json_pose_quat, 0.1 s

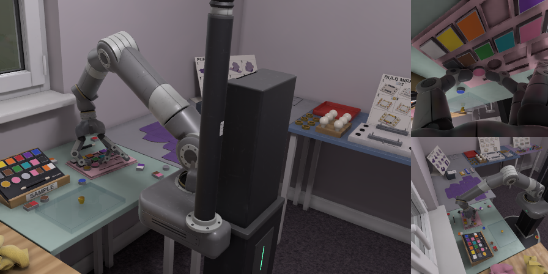R 605 -87 20, -30 12 -95, -59 -80 8, 25, tips 0 -26 157, 30 121 160, 0 22 160, -30 120 161. Base. Camera -504 877 756, 50 -78 -39, -83 -56 7
{"arm": {"position": [0.605, -0.087, 0.020], "rotation": [0.011, -0.936, 0.313, 0.162], "gripper": 0.025, "thumb": [0.000, -0.026, 0.157], "index": [0.030, 0.121, 0.160], "middle": [0.000, 0.022, 0.160], "ring": [-0.030, 0.120, 0.161]}, "base": [0.000, 0.000, 0.000]}

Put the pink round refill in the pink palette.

{"arm": {"position": [0.605, -0.088, 0.023], "thumb": [0.000, -0.027, 0.157], "index": [0.030, 0.122, 0.160]}}
